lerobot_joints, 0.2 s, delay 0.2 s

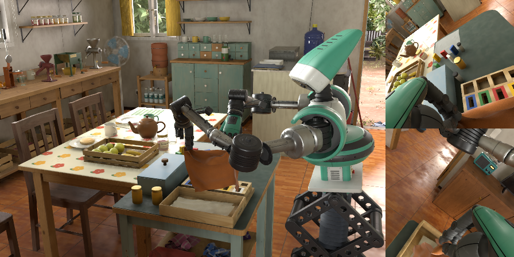R joints 93 4 -71 97 88 -72 -1, 345 198 1055, 1 -1 -100, -4 100 -1, 0, tips 14 44 124, 25 52 126, 5 57 124, -10 43 56, -22 42 51. L joints 92 56 -68 89 110 -79 -38, 534 204 1054, -1 0 -100, -32 95 0, 0, tips 14 -40 122, 24 -44 123, 5 -52 124, -10 -43 56, -22 -42 51. Torso joints 240. Base. Camera -79 1595 1594, 38 -88 -29, -92 -39 -2
{"right_j1.pos": 93.4, "right_j2.pos": 4.3, "right_j3.pos": -71.3, "right_j4.pos": 96.7, "right_j5.pos": 88.2, "right_j6.pos": -72.4, "right_j7.pos": -1.1, "right_grip.pos": 0, "right_thumb_x.pos": 14.1, "right_thumb_y.pos": 44.3, "right_thumb_z.pos": 123.7, "right_index_x.pos": 24.9, "right_index_y.pos": 52.1, "right_index_z.pos": 126.3, "right_middle_x.pos": 5.4, "right_middle_y.pos": 56.7, "right_middle_z.pos": 124.1, "right_ring_x.pos": -10.0, "right_ring_y.pos": 43.1, "right_ring_z.pos": 55.6, "right_little_x.pos": -21.9, "right_little_y.pos": 41.6, "right_little_z.pos": 50.6, "left_j1.pos": 91.9, "left_j2.pos": 55.9, "left_j3.pos": -67.7, "left_j4.pos": 88.9, "left_j5.pos": 109.5, "left_j6.pos": -78.5, "left_j7.pos": -37.8, "left_grip.pos": 0, "left_thumb_x.pos": 14.3, "left_thumb_y.pos": -40.1, "left_thumb_z.pos": 122.3, "left_index_x.pos": 24.3, "left_index_y.pos": -43.6, "left_index_z.pos": 123.2, "left_middle_x.pos": 5.2, "left_middle_y.pos": -51.9, "left_middle_z.pos": 124.2, "left_ring_x.pos": -10.0, "left_ring_y.pos": -43.1, "left_ring_z.pos": 55.7, "left_little_x.pos": -21.9, "left_little_y.pos": -41.9, "left_little_z.pos": 50.8, "t1.pos": 240.3, "forward.pos": 0.0, "left.pos": 0.0, "turn_left.pos": 0.0}

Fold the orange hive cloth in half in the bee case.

{"right_j1.pos": 97.4, "right_j2.pos": -3.9, "right_j3.pos": -73.4, "right_j4.pos": 85.2, "right_j5.pos": 90.2, "right_j6.pos": -69.9, "right_j7.pos": -3.7, "right_grip.pos": 0, "right_thumb_x.pos": 17.8, "right_thumb_y.pos": 67.4, "right_thumb_z.pos": 112.6, "right_index_x.pos": 19.9, "right_index_y.pos": 37.7, "right_index_z.pos": 119.7, "right_middle_x.pos": 5.5, "right_middle_y.pos": 48.1, "right_middle_z.pos": 120.4, "right_ring_x.pos": -10.4, "right_ring_y.pos": 42.7, "right_ring_z.pos": 55.8, "right_little_x.pos": -21.4, "right_little_y.pos": 41.5, "right_little_z.pos": 50.9, "left_j1.pos": 93.4, "left_j2.pos": 58.4, "left_j3.pos": -68.0, "left_j4.pos": 84.4, "left_j5.pos": 110.0, "left_j6.pos": -80.2, "left_j7.pos": -39.9, "left_grip.pos": 0, "left_thumb_x.pos": 17.4, "left_thumb_y.pos": -55.6, "left_thumb_z.pos": 116.1, "left_index_x.pos": 20.4, "left_index_y.pos": -37.3, "left_index_z.pos": 120.0, "left_middle_x.pos": 5.1, "left_middle_y.pos": -43.1, "left_middle_z.pos": 119.9, "left_ring_x.pos": -10.2, "left_ring_y.pos": -43.4, "left_ring_z.pos": 55.5, "left_little_x.pos": -21.6, "left_little_y.pos": -41.9, "left_little_z.pos": 50.8, "t1.pos": 241.1, "forward.pos": 0.0, "left.pos": -0.1, "turn_left.pos": 0.0}
